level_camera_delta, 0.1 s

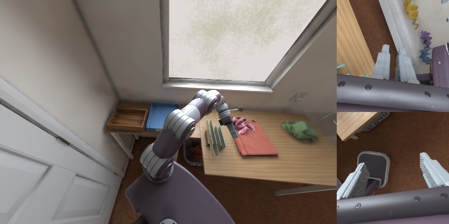R 436 510 -98, 17 92 35, 87 2 -49, 94. L 386 587 316, 33 42 -85, -55 -65 -53, 16. Base. Head 47 50. Camera 843, 0 76 65, 100 0 0

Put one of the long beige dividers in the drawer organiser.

R500500500 L497514509511512490500 B500500500
